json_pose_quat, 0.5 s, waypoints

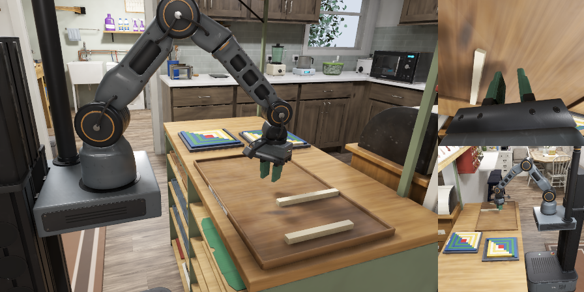R 511 -112 70, 0 0 -100, -52 86 0, 26. Base. Camera 103 -757 435, 33 88 -35, 94 -35 2
{"arm": {"position": [0.511, -0.112, 0.070], "rotation": [0.002, 0.269, -0.963, -0.001], "gripper": 0.026}, "base": [0.000, 0.000, 0.000]}

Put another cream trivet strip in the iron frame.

{"arm": {"position": [0.484, -0.312, 0.063], "rotation": [0.004, 0.040, -0.999, 0.000]}}
